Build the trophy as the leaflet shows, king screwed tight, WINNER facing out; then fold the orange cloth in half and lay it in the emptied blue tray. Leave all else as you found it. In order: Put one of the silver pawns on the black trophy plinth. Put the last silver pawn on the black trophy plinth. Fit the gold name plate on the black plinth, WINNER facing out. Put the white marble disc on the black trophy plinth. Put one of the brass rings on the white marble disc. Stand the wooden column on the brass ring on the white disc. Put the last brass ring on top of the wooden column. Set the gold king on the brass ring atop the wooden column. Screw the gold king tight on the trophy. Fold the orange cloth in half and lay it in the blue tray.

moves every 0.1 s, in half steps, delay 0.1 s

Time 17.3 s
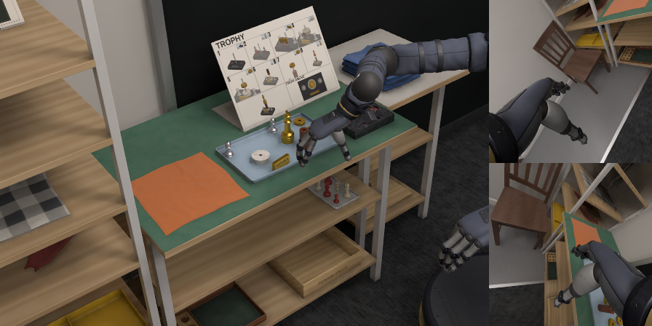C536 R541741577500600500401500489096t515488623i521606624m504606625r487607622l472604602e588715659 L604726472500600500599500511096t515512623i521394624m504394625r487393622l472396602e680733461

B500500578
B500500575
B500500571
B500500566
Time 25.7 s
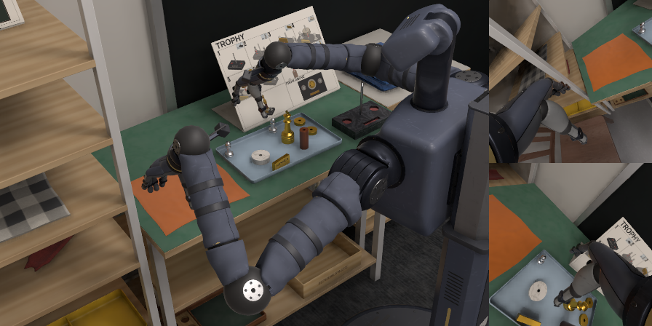C536 R493740649500600500430500571096t515490624i524601625m506604625r490540568l479539561e582715662 L450725535500600500570500429096t515512623i521394624m504394625r487393622l472396602e489733464

R464526497500498500500t500513500i500489500m500488500
R447572500500496500500t500512500i500489500m500488500
R440596502t500513500i500489500m500488500
R442594500500498500500t500513500i500489500m501488500
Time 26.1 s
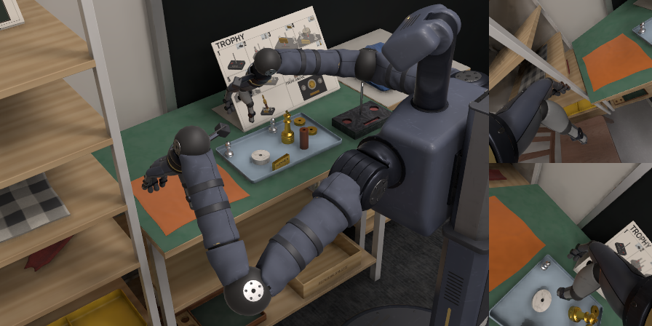C536 R484747649501600500428501570065t515506624i524584626m506587625r490540566l479539560e578716658 L450725535500600500570500429096t515512623i521394624m504394625r487393622l472396602e489733464

R450584499502498501500t500511500i500488500m501488500
R460568499t500510500i500495500m500488500 L500506500
R477542500500498503500t500508500i500495500m500495500e487506487
R490518500t500502500m500496500e498498499
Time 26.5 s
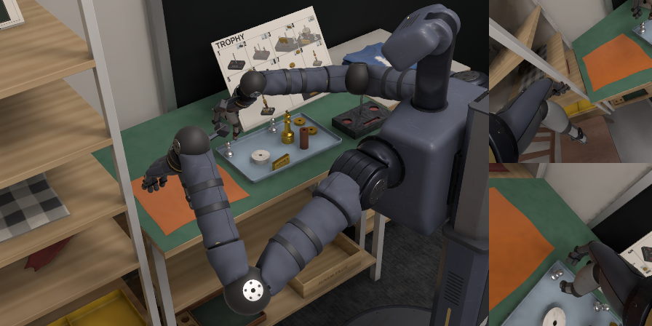C536 R474762649501600500427500569038t515520624i524573626m506573625r490540566l479539560e571723651 L450725535500600500570500429096t515512623i521394624m504394625r487393622l472396602e489733464

R499506502t500499500i500498500m500499500
Rt500505499i499495499m500495499r500501499l500500499
R499510502t499500500i500499500m500499500r500501500l501500500
R499526502t500507499i500496499m500496499r500500499l500500499
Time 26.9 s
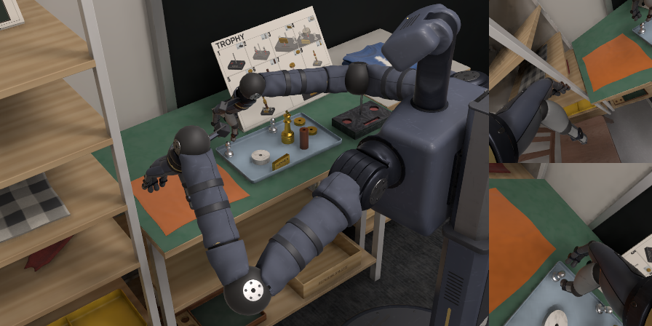C536 R474762649500600500427500568031t515523624i523569625m506569625r490540566l479539559e571723651 L450725535500600500570500429096t515512623i521394624m504394625r487393622l472396602e489733464

R502542501t500499500i500502500m500502500r500500501l500500501
R502548501500502500500
R500544500
R498528499
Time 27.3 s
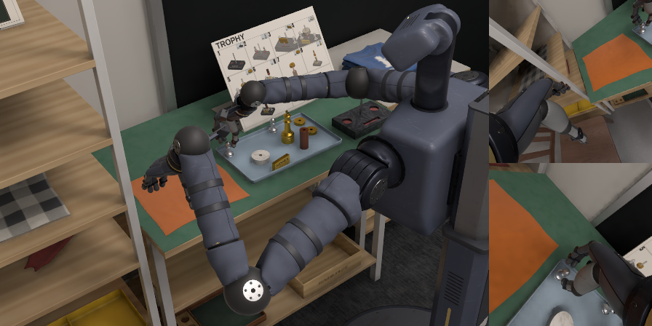C536 R474770650500600500428500569031t515524624i523570625m506570625r490540566l478539560e572726651 L450725535500600500570500429096t515512623i521394624m504394625r487393622l472396602e489733464

hold
Rr500500499
R500506500
hold
hold
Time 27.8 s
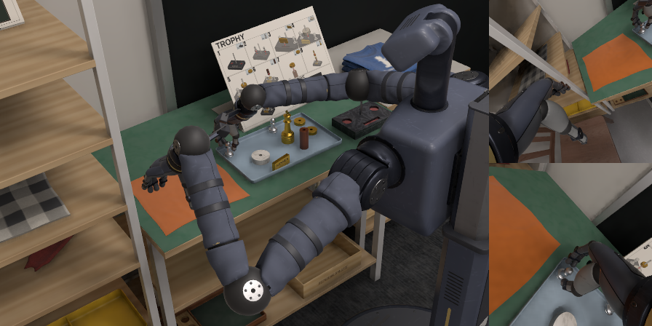C536 R474771649500600500428500569033t515523624i523570625m506571625r490540566l478539560e572728650 L450725535500600500570500429096t515512623i521394624m504394625r487393622l472396602e489733464

R499510502
R499512502
R499512502
hold
hold
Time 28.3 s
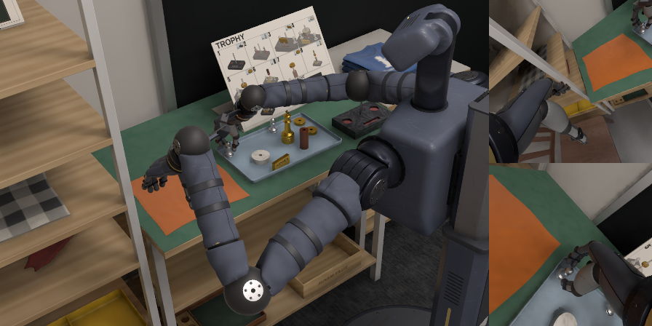C536 R474772650500600500428500569033t515523624i523570625m506571625r490540566l478539560e572728650 L450725535500600500570500429096t515512623i521394624m504394625r487393622l472396602e489733464

hold
Rt500504500i500496500m500496500
hold
Ri500496500m500496500
Rt500503500i500496500m500496500
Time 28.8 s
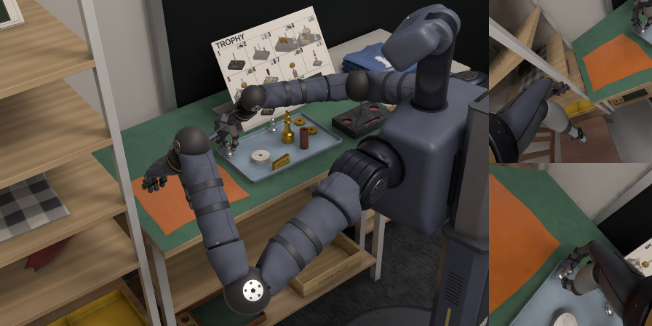C536 R474772650500600500428500569026t515526624i523567625m506567625r490540566l478539560e572728650 L450725535500600500570500429096t515512623i521394624m504394625r487393622l472396602e489733464

Rt500503500i500496500m500496500
Ri500496500m500496500
Rt500503500i500496500m500496500
Rt500503500i500496500m500496500
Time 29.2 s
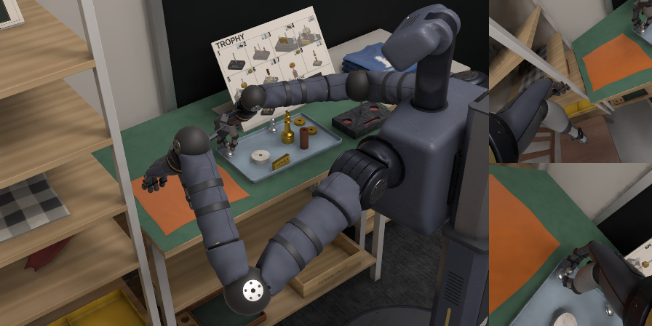C536 R474772650500600500428500569019t515529624i523562625m506563625r490540566l478539560e572728650 L450725535500600500570500429096t515512623i521394624m504394625r487393622l472396602e489733464

Rt500503500i500495500m500496500
Rt500503500i500495500m500495500
Rt500499500i500497500m500495500
Ri500501500m500495500
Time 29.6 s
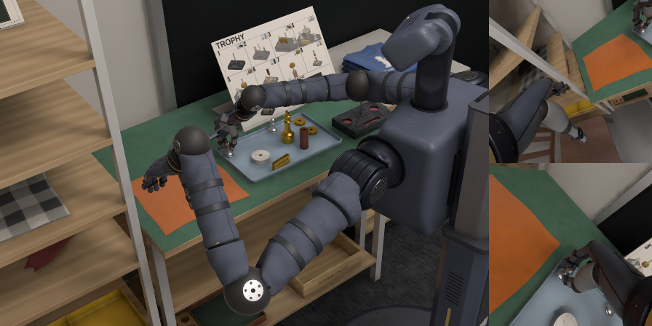C536 R474772650500600500428500569012t515531624i524558626m506558625r490540566l478539560e572728650 L450725535500600500570500429096t515512623i521394624m504394625r487393622l472396602e489733464

Rt500506499i500497499m500499499l500500499
Rt501514497i499494498m499498498r500500497l501500497
Rt501513497i499494498
Rm500496498r500500497l501501497
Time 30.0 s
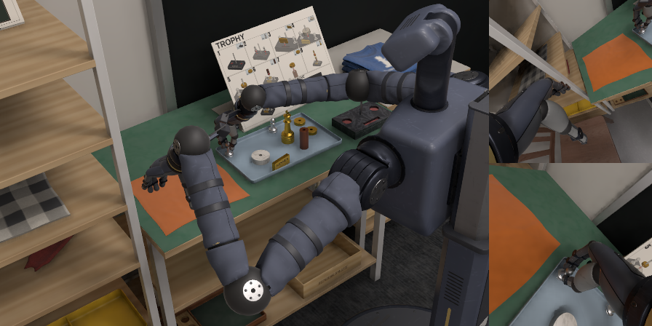C536 R474772650500600500428500569010t515533624i524557625m506557625r490540564l479539558e572728650 L450725535500600500570500429096t515512623i521394624m504394625r487393622l472396602e489733464

Rt501511497i499494498m500495498r500500497l501501497
hold
Rt501512496r500500497l500500498
Ri498494498r500500497l500500498
Ri498493498l500500498
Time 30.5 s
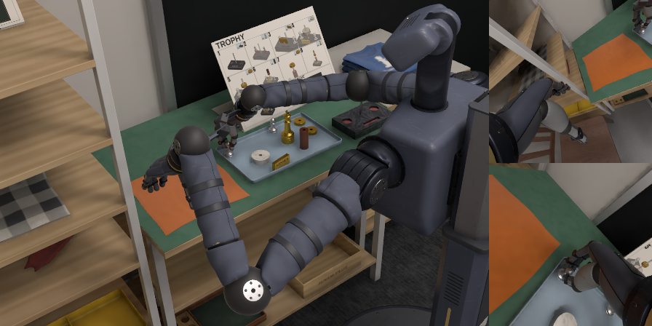C536 R474772650500600500428500569009t515533624i524557625m506557625r490540561l479540555e572728650 L450725535500600500570500429096t515512623i521394624m504394625r487393622l472396602e489733464

R498498499t502512496i498493497r500501497l500501498
R498470499t502513496l500501498
R500438500i499492497
R503414502m500495497r499501499l500501499
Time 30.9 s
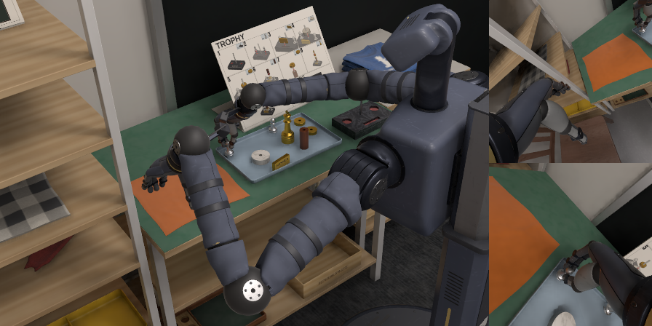C536 R474769650500600500428500569008t515533624i523557625m506557625r490541557l479541552e572727651 L450726535500600500570500429096t515512623i521394624m504394625r487393622l472396602e489733464

R517408508e505448519
R543420516t502514495r499502499
R569442528t502515495i498492497m500494498
R587466537
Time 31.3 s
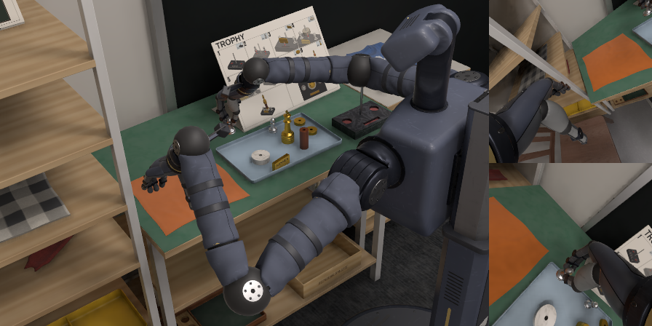C536 R479750651499600500428499569008t515534624i524556625m506557624r490542556l478542551e574717655 L449726535500600500570500429096t515512623i521394624m504394625r487393622l472396602e489733464

R595482541
R598490540m499494497e590502554
R597490537e592498548
R597488537501500498500e592498541
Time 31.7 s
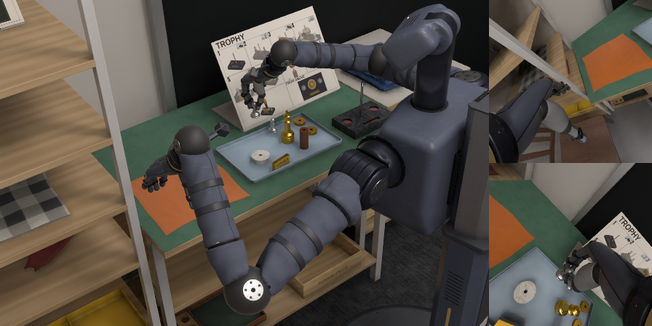C536 R499743659499600500428499569008t515534624i524556625m506557625r490543556l478542551e591717667 L450725535500600500570500429096t515512623i521394624m504394625r487393622l472396602e489733464

R597490537e593500534
R599490539e595498528
R598490540e601500523
R599490539500498500500e606496516
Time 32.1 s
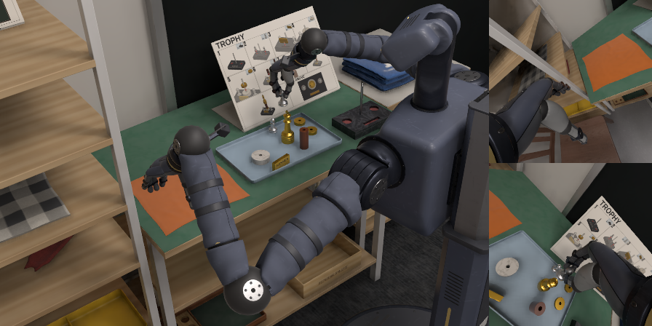C536 R520739667499600501428498569008t515534624i524556625m506556625r490543556l478542551e611717675 L450725535500600500570500429096t515512623i521394624m504394625r487393622l472396602e489733464

R597490537
R597488537
R596488539
R596490539
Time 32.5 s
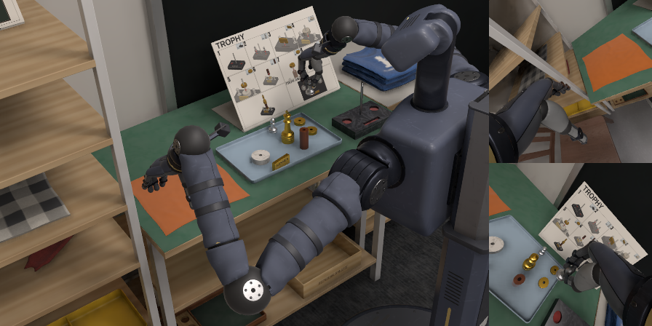C536 R541735676498600502427498568008t515534624i524556625m506556625r490543556l478542551e634716677 L450725535500600500570500429096t515512623i521394624m504394625r487393622l472396602e489733464

R597488537
R597488537500500500500
R597488537
R596488539
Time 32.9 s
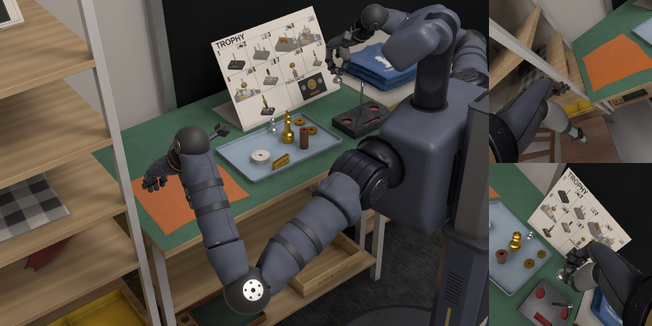C536 R563731684498600501427498568008t515534624i524556625m506556625r490543556l478542551e657713672 L450725535500600500570500429096t515512623i521394624m504394625r487393622l472396602e489733464

R593496537
R589510536502500501500
R580532531
R558556522
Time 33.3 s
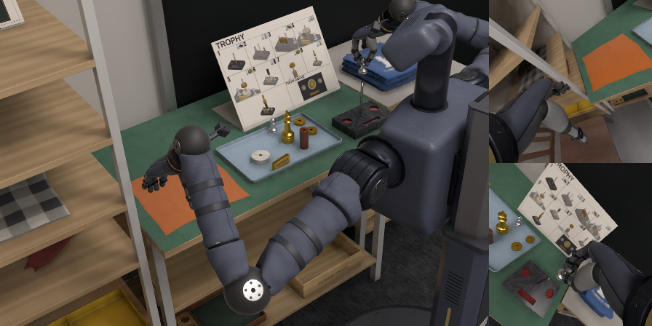C536 R583730692498600502427497568007t515534624i524556625m506556624r490543556l478542551e678709662 L450725535500600500570500429096t515512623i521394624m504394625r487393622l472396602e489733464

R535576514
R514586505t501514495i498491496
R504586501
R501586498
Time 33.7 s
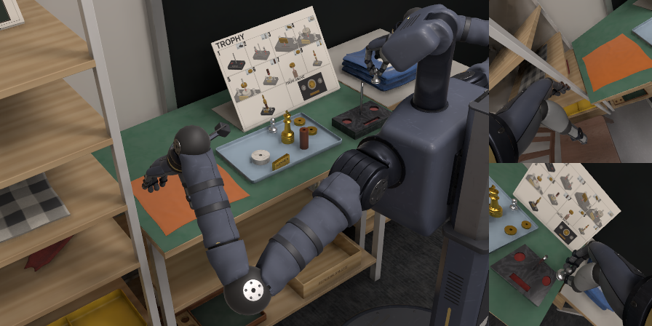C536 R593744696497600502427497568007t515534624i524556625m506556624r490543556l478542551e688705653 L450725535500600500570500429096t515512623i521394624m504394625r487393622l472396602e489733464

R498582499
R498576499
R498560499
R498534499
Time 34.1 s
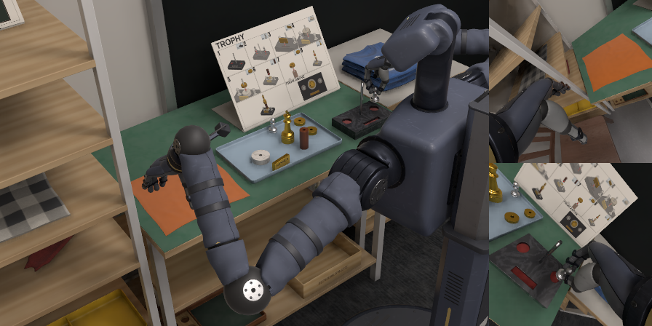C536 R593760696498600502427497568007t515534624i524556625m506556624r490543556l478542551e688705653 L450725535500600500570500429096t515512623i521394624m504394625r487393622l472396602e489733464

hold
hold
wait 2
R498504499
R498502499
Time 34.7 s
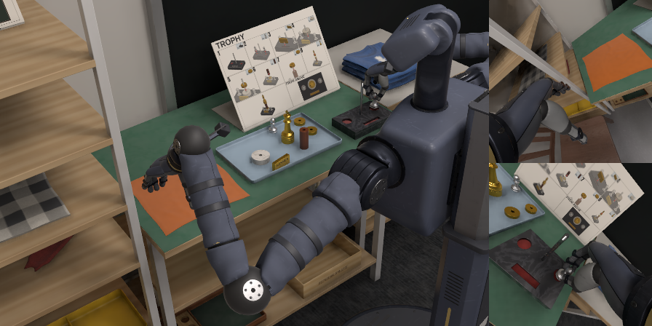C536 R593764696497600502427497568007t515534624i524556625m506556624r490543556l478542551e688705653 L450725535500600500570500429096t515512623i521394624m504394625r487393622l472396602e489733464

hold
hold
hold
R500508500494500508500
R504510501488500516500
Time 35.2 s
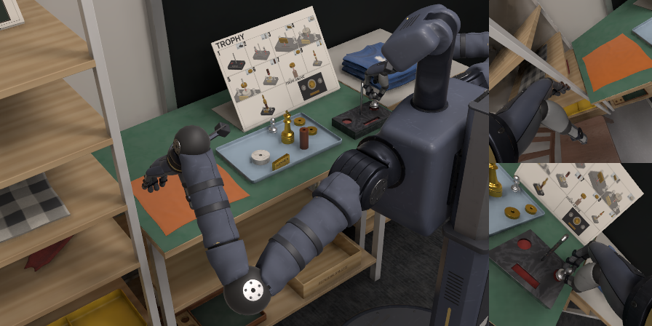C536 R593763696497600502427497568007t515534624i524556625m506556624r490543556l478542551e688705653 L450725535500600500570500429096t515512623i521394624m504394625r487393622l472396602e489733464

R508510503487500520500
R508510503486500522500
R506510505486500522500
R505510504487500517500
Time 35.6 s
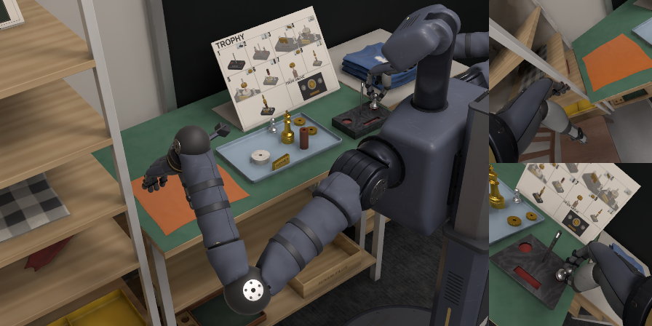C536 R594764696484598493428493569007t515534624i524556625m506556624r490543556l478542551e691703650 L450725535500600500570500429096t515512623i521394624m504394625r487393622l472396602e489733464

R503510502493500509500
R502510501
R500510500
R503510500
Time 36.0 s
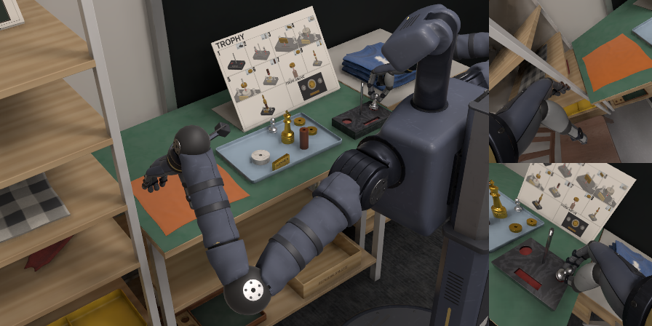C536 R594765696475596487428491569007t515534624i524556625m506556624r490543556l478542551e691702649 L450725535500600500570500429096t515512623i521394624m504394625r487393622l472396602e489733464

R503510500
R502508501501500498500
R495506496507500488500
R489504491517500475500
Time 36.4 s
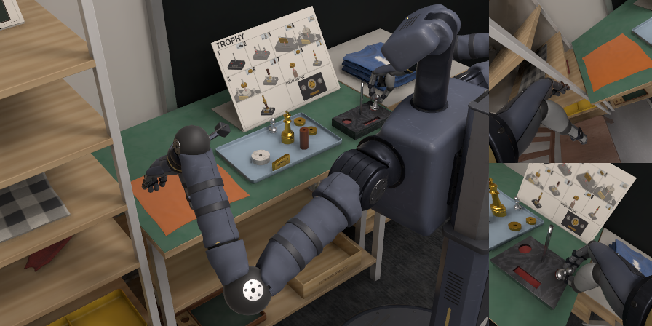C536 R595766697476596487428491569007t515534624i524556625m506556624r490543556l478542551e692702649 L450725535500600500570500429096t515512623i521394624m504394625r487393622l472396602e489733464

R486506489522500469500
R483506489520500470500
R488506493513500483500
R494508495
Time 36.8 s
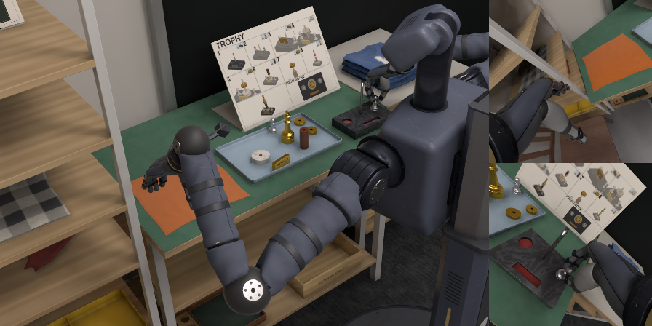C536 R593766695495600500427497568007t515534623i524556625m506556624r490543556l478542551e688705653 L450725535500600500570500429096t515512623i521394624m504394625r487393622l472396602e489733464

hold
Ri497490497
hold
hold
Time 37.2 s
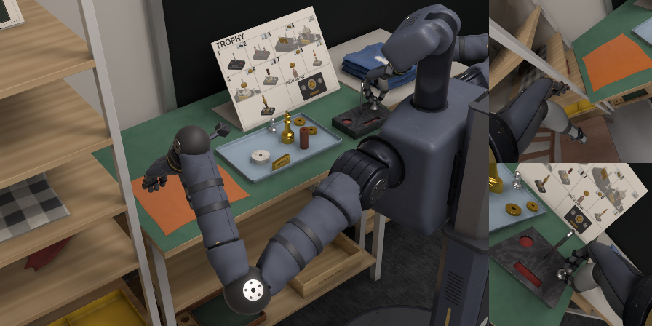C536 R593767695498600502427497568007t515534623i524556625m506556624r490543556l478542551e687706653 L450725535500600500570500429096t515512623i521394624m504394625r487393622l472396602e489733464

R498510499
R498514499
hold
hold
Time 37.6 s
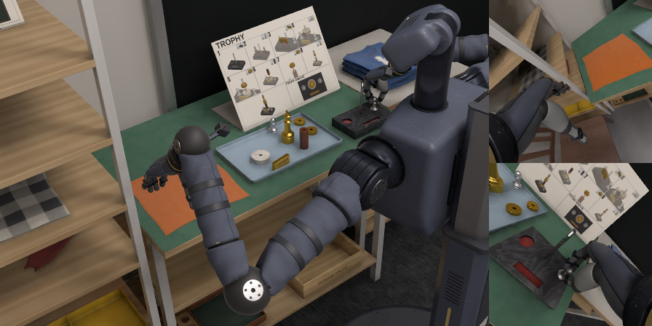C536 R593767695498600502427497568007t515534624i523556625m505556624r490543556l478542551e687706654 L450725535500600500570500429096t515512623i521394624m504394625r487393622l472396602e489733464

hold
Rt501508498i499495498m500498499
Rt500501500i500500501m500500501
Rt500499500i500502500m500502500
Rt500498500i500503500m500503500
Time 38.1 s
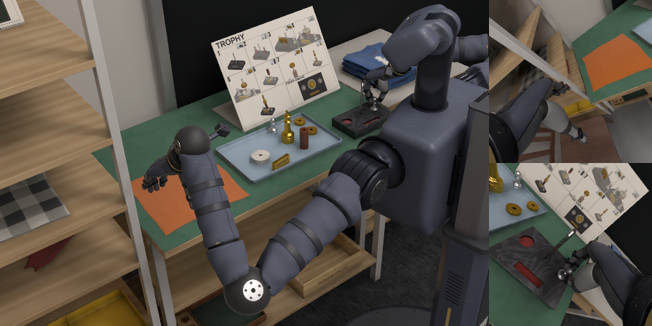C536 R593767695497600502427496568008t514533624i523556625m505556624r490543556l478542551e687706654 L450725535500600500570500429096t515512623i521394624m504394625r487393622l472396602e489733464

Rt500497499i500504499m500504499
Rt501492500i500511500m500509500r500499502l500499501
Rt501489500i500512500m500511501r501497503l501497503
Rt501494501i500509500m501509501r500498506l501498505
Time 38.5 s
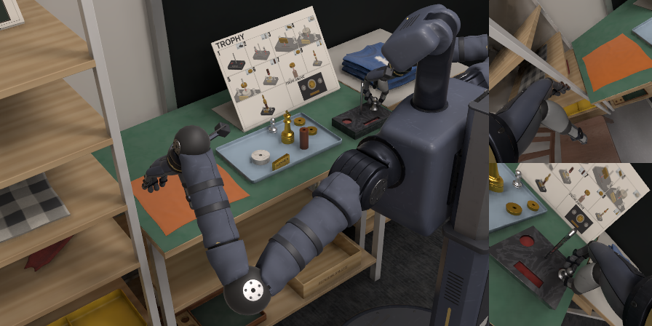C536 R593768695498600502427497568018t514529624i523561625m505561624r490543556l478542551e687706654 L450725535500600500570500429096t515512623i521394624m504394625r487393622l472396602e489733464

Rr500499504l500499503
Rt500501500r500500503l500500502
R498486499t500501500r500500502l500500502
R498452499r500500502
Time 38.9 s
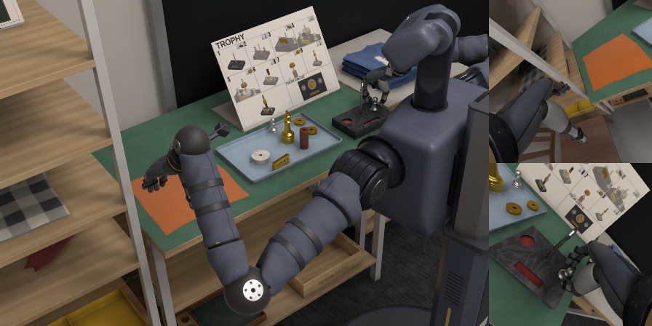C536 R593768695498600502427497568033t515522624i524570625m506570625r490540562l478539555e687706654 L450725535500600500570500429096t515512623i521394624m504394625r487393622l472396602e489733464

R498422499r500500502
R498404499r500500502l501500502
R498398499r500500502
R498396499r500500502
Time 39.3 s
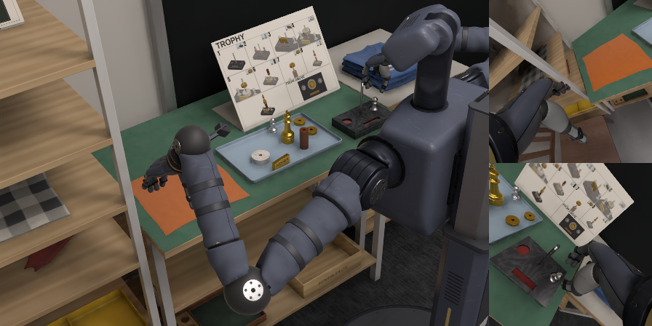C536 R592752695498600502427497568032t515523624i524570625m506570625r490540564l478539558e688704652 L450725535500600500570500429096t515512623i521394624m504394625r487393622l472396602e489733464

R497396498l500500501
R496396499
R488406499500498500500e460512535
R472420494501494498500e446508544 Le500500500
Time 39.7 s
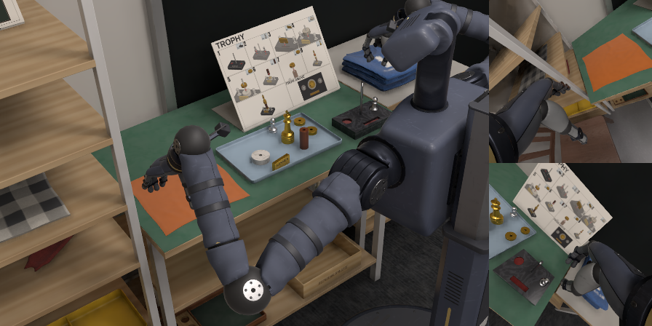C536 R592728695497600502427496568032t515523624i524570625m506570625r490540566l479539559e685706656 L450725535500600500570500429096t515512623i521394624m504394625r487393622l472396602e489733464

R447460490500486497500
R423514486500480497500
R408556485498476499500
R405564482500476500500
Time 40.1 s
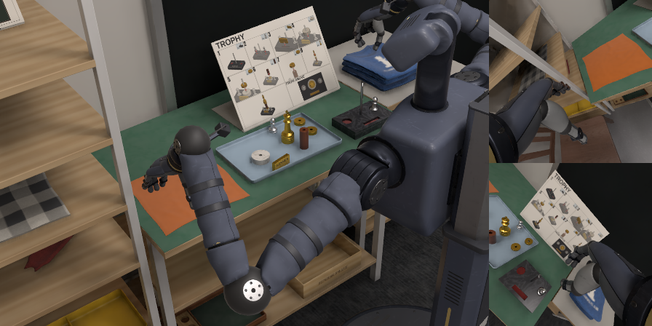C536 R582718693498600502421497561032t515523624i524570625m506570625r490540566l479539559e673708665 L450725535500600500570500429096t515512623i521394624m504394625r487393622l472396602e489733464

R406562481500476500500
R405564479500474500500
R405564482500474500500
R405562482501476498500
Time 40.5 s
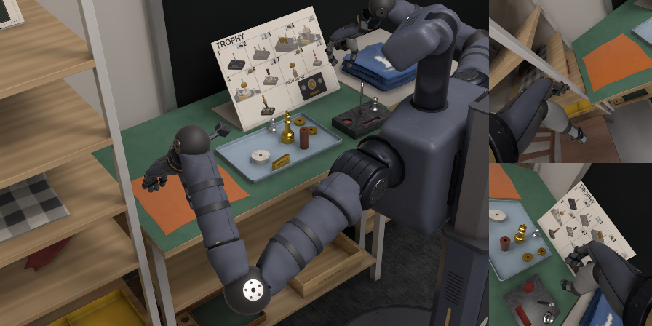C536 R562731689499600501411498545032t515523624i524570625m506570625r490540566l479539559e658714672 L450725535500600500570500429096t515512623i521394624m504394625r487393622l472396602e489733464

R406562481500476500500
R406562481500474500500
R408562482500474500500
R405562482500476500500
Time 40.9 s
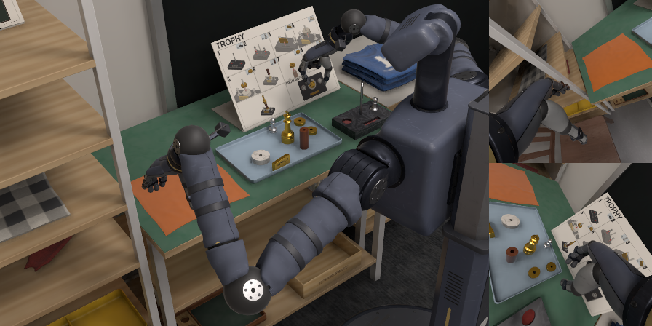C536 R542743686500600501404499527032t515523624i524570625m506570625r490540566l479539559e641721675 L450725535500600500570500429096t515512623i521394624m504394625r487393622l472396602e489733464

R405564482500476500500e418520498
R406562481500476500500
R411558481500476500500
R417556484500478500500
